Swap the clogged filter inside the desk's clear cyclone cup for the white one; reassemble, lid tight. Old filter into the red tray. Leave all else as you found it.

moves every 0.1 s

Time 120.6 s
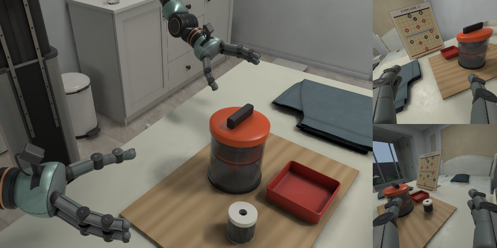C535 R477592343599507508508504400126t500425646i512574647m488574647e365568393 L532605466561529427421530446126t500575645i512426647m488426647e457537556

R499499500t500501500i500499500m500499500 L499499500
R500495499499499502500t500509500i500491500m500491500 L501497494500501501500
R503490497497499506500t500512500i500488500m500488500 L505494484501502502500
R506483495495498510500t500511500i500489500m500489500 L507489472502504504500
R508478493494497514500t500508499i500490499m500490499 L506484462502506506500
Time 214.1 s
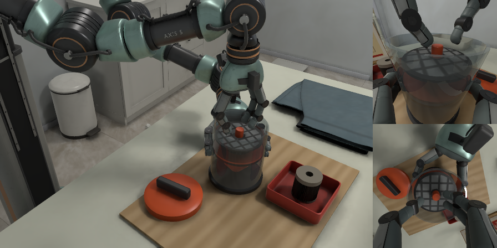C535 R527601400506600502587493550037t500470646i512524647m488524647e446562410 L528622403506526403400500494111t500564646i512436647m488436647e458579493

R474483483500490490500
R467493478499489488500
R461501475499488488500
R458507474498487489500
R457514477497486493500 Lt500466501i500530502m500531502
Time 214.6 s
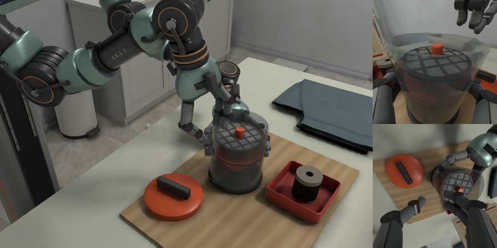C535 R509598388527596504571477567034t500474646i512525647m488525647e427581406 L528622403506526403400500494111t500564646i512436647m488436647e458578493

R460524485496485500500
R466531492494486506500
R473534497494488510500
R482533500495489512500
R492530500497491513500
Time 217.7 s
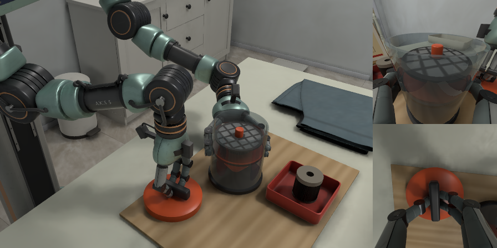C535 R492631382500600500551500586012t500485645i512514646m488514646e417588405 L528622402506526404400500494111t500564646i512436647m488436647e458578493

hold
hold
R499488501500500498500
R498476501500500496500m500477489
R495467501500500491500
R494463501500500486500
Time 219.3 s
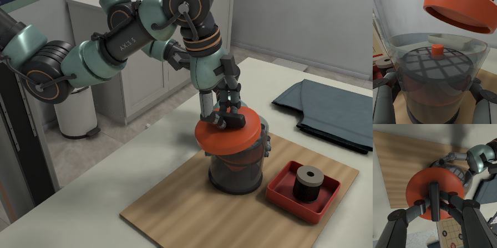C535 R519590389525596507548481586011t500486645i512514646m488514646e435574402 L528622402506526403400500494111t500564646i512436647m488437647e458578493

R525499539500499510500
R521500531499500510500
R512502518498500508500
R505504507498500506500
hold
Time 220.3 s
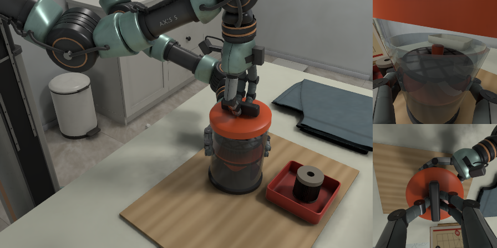C535 R527592400510599504550491586011t500486645i512514646m488514646e447561410 L528622403506526403400500494111t500564646i512436647m488436647e458579493

R500505500500500503500
R500505500
R501504501499500501500
R501504502499500502500
R501503502499500503500
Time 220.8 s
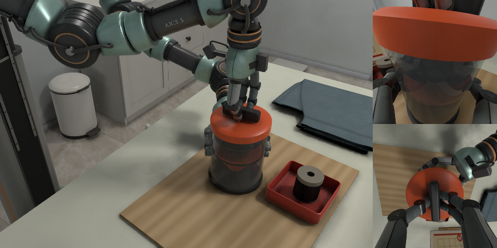C535 R528595401505600503551495586011t500486645i512514646m488514646e448559410 L528622403506526403400500494111t500564646i512436647m488437647e458579493

R501503501498500504500
R500503501498500504500
hold
R499500500500500501500
hold
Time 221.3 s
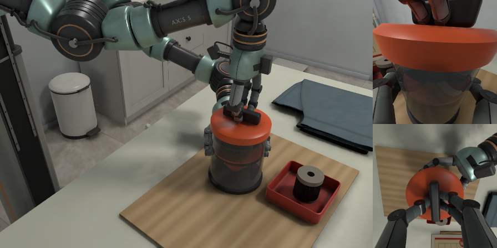C535 R528596401500600501551499586011t500486645i512514646m488514646e450555409 L528622403506526403400500494111t500564646i512436647m488436647e458579493

hold
R499500500499507500500
R499500501498515500500
R500500501499524500500
R500500500500532500500
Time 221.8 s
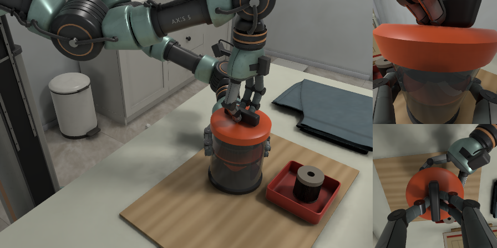C535 R528596401500600500572500569011t500486645i512514646m488514646e450555410 L528622402505526403400500494111t500564646i512436647m488436647e458578493

R499500500500541500500
R499500501500548500500
R500500501500552501500t500528485i500477489
R500500500500551501500
R499500500500551500500
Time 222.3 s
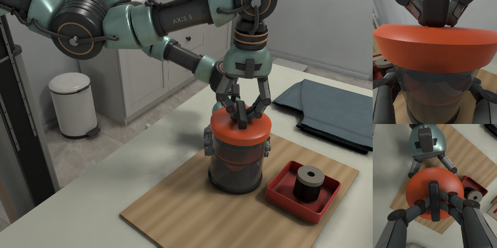C535 R528596401500600500599500485011t500485645i512514646m488514646e451554409 L528622403505526403400500494111t500564646i512436647m488437647e458578493

R499500500500552500500
R499500500500552500500
R500500500500553500500
R500500500500551500500 Lt500467501m500532502
R499500500500552500500
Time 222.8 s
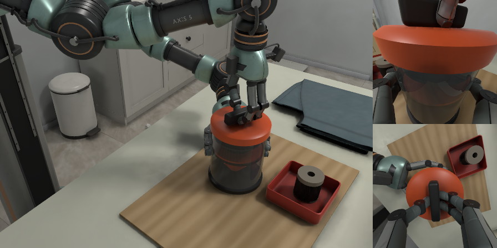C535 R528597401500600500544500410011t500485645i512514646m488514646e451554409 L528622403506526403400500494111t500564646i512436647m488437647e458578493

R499500500500552500500
R499500500500552500500
R499500499500552500500
R499500499500552500500
R499500500500552500500
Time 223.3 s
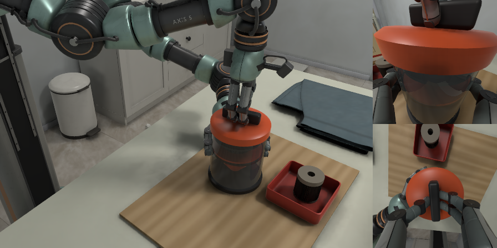C535 R528597401500600500450500414011t500485645i512514646m488514646e450554409 L528622403505526403400500494111t500564646i512436647m488437647e458578493

R499500500500552500500
R499500499500551500500
R499500500500550500500
R499500500499541500500
R499500500500531500500t500522489i500482492m500482492
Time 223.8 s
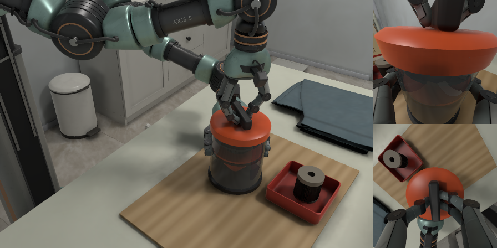C535 R528597401500600500402499482011t500485645i512514646m488514646e450554409 L528622403505526403400500494111t500564646i512436647m488437647e458578493

R499500500500517500500t500508497i500494498m500494498
Rt500499500i500501500m500501500
Rt500498500i500502500m500502500
R499500500500500500500t500497500i500503500m500502500
Rt500496500i500503500m500503500
Rt500492500i500507500m500507500
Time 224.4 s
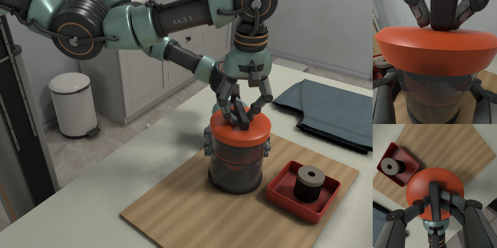C535 R528597401499600500400499492018t500482645i512517646m488517646e451554409 L528622403506526403400500494111t500565646i512437647m488437647e458578493

Rt500491500i500508500m500508500
Rt500491500i500508500m500508500
Rt500493501
R499499500t500497500i500502500m500502500
R499493500t500509498i500493499m500493499
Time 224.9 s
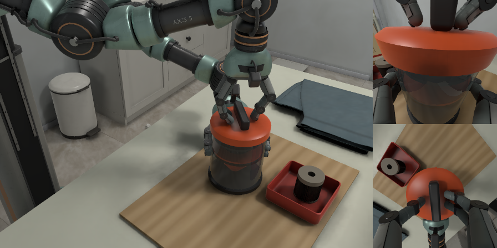C535 R528597401499600500400499492036t500473645i512526646m488526646e451554409 L528622403506526403400500494111t500564646i512437647m488437647e458578493

R499485500t500521494i500484496m500484496
R499479501t500530488i500476492m500476492
R499479501500498500500t500494503i500504502m500504502
R499486501500488500500t500484506i500512504m500512504
R499494500500476500500m500514505
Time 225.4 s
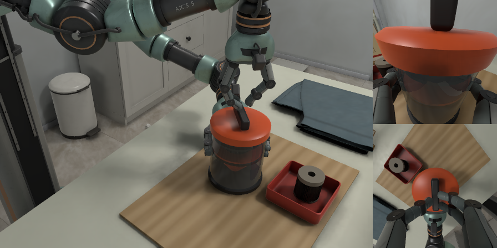C535 R528589401499600500401499484017t500483644i512517645m488517645e452551409 L528622403506526403400500494111t500565646i512437647m488437647e458579493

R498499500500464500500i500506501m500506501
R499500500500454500500
R499500501500450500500
R499499501500447500500
R498499501501449500500
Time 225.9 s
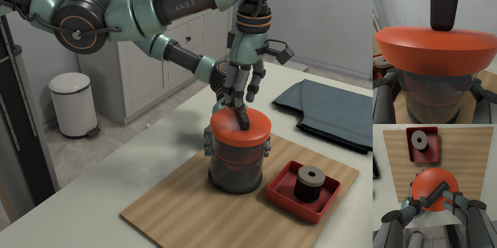C535 R529589401499600499446499416031t500475646i512523646m488523646e452551409 L528622403506526403400500494111t500565646i512437647m488437647e458579493

R498499501501449500500
R499499500500449500500
R499499500500449500500
R498499501500448500500
R498499501500448500500
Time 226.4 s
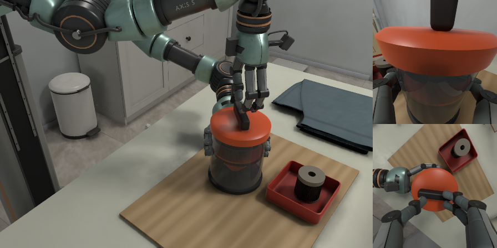C535 R528589401499600500538500408031t500475646i512523646m488523646e452551409 L528622403506526403400500494111t500565646i512437647m488437647e458579493

R498499501501448500500
R499499500501448500500
R499499500500449499500
R498499500500450499500
R498499500500459500500
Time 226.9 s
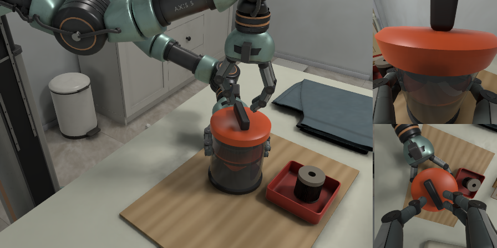C535 R528589401500600500598500479031t500475646i512523646m488523646e452552410 L528622403506526403400500494111t500565646i512437647m488437647e458579493

R498500500500469500500
R499506500500483500500
R499513500
R498515500
R498514501
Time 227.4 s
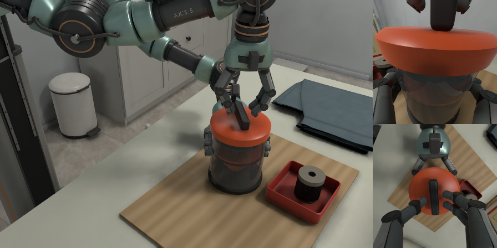C535 R528594401500600500600500508031t500475646i512523646m488523646e451554410 L528622403506526403400500494111t500565646i512437647m488437647e458579493

R498510501
R499506500
R499503500
hold
Rt500504500i500496500m500496500
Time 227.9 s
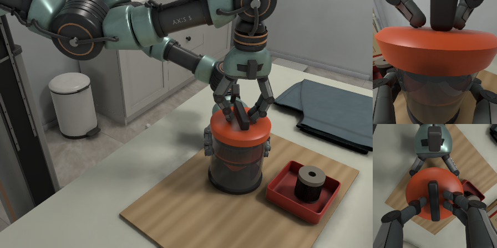C535 R528597401500600500600500508031t500475646i512523646m488523646e450555410 L528622403506526404400500494111t500565646i512437647m488437647e458578493

Rt500505500
Ri500496500m500495500
Rt500506500i500496500m500495500
Rt500506500i500496500m500495500
Ri500496500m500495500
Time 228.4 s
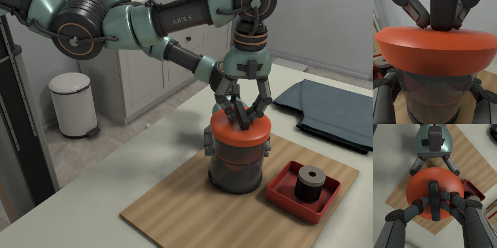C535 R528597401500600500600500508019t500481646i512517646m488516647e450554410 L528622403506526404400500494111t500564646i512437647m488437647e458578493

Rt500506499i500495500m500495500
Rt500506499m500501500
Rt500502500i500499500m500499500
Rt500512495i500492497m500490496
Rt500523489i500483493m500481492
Rt500531482i500477488m500475488
R499500500500501500500
R499500500500507500500i500477489
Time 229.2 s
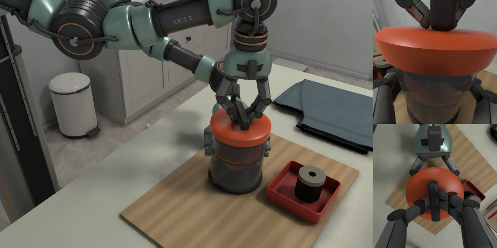C535 R528597401500600500600500506011t500485645i512513646m488514646e450554410 L528622403506526404400500494111t500564646i512437647m488437647e458578493

R499500500500514500500
R499500500500523500500
R499500500500532500500
R499500500500540500500
R499500500500545500500
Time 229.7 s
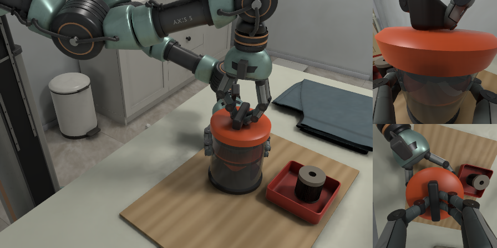C535 R528597401499600500588501453011t500485645i512513646m488514646e451554409 L528622403506526403400500494111t500564646i512437647m488437647e458578493

R499500500500547500500
R499500500500548499500
R499500500500547499500
R499500501500547500500
R499500500500547500500
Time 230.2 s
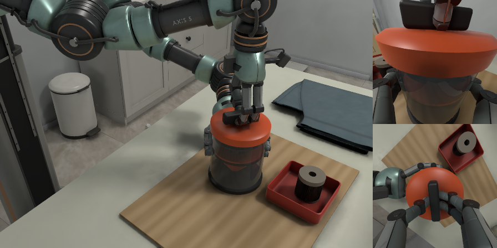C535 R528597401500600500518500402011t500485645i512513646m488514646e450555409 L528622403506526404400500494111t500564646i512436647m488437647e458578493

R499500500500546500500
R499500500500541500500
R499500500500537500500
R499500500500532500500
R499500500500528500500
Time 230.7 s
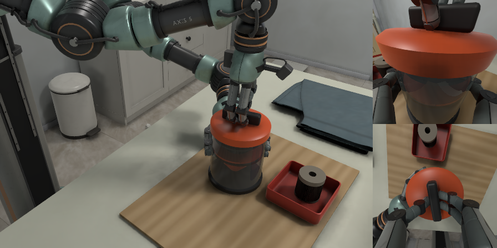C535 R528597401499600500451500413011t500485645i512513646m488515646e450554409 L528622403505526403400500495111t500564646i512436647m488437647e458578493

R499500500500523500500
R499500500500520500500
R499500500500518500500
R499500500499515499500
R499500500499510499500t500529484i500480490m500473487
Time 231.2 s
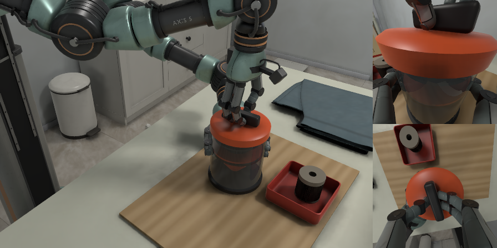C535 R528597401500600500427499432012t500485645i512512646m488517646e450555409 L528622403504526403400500496111t500564646i512436647m488437647e458578493

Rm500474488
hold
hold
R500500499500496500500m500472487
R500499500500490500500
